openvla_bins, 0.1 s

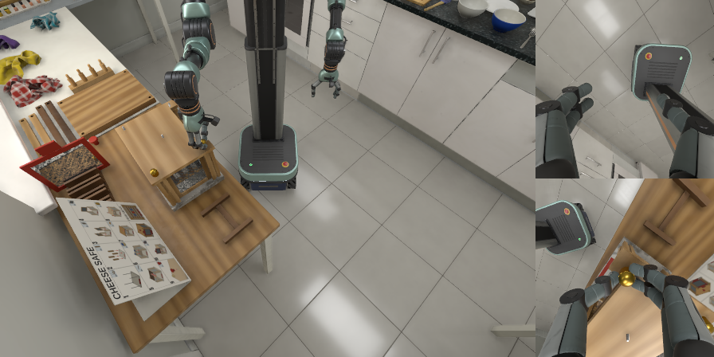R -220 -127 885, 2 51 86, -22 84 -49, 13, tips 0 -15 144, 12 14 146, -12 16 146. L 281 -418 1294, 1 51 86, -100 1 1, 90, tips 0 54 145, 12 -53 147, -12 -53 147. Base. Camera 1734, -2 -51 -86

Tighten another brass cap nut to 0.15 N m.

128 128 128 129 150 165 0 128 128 128 128 128 128 128 129 129 128 128 128 128 128 128 182 128 128 128 128 128 128 128 128 128 128 128 128
